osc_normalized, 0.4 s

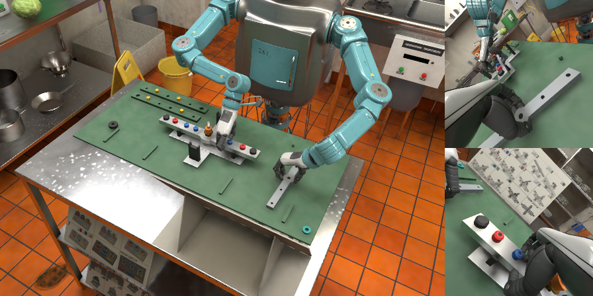R 547 15 43, 0 0 -100, 100 0 0, 23, tips 17 20 106, 17 72 107, 6 43 73. L 557 262 23, 0 0 -100, 2 100 0, 28, tips 16 -24 124, 22 -66 126, 4 -67 126. Base. Camera 1410 473 978, -63 -34 -70, -49 87 1

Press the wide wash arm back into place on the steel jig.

[-0.002, 0.000, -0.003, -0.003, -0.004, 0.003, 0.85, 0.005, 0.057, -0.016, 0.008, -0.051, -0.014, 0.000, 0.002, -0.027, 0.000, 0.000, 0.000, 0.000, 0.000, 0.000, 0.74, 0.000, 0.000, 0.000, 0.000, 0.000, 0.000, 0.000, 0.000, 0.000, 0.000, 0.000, 0.000]
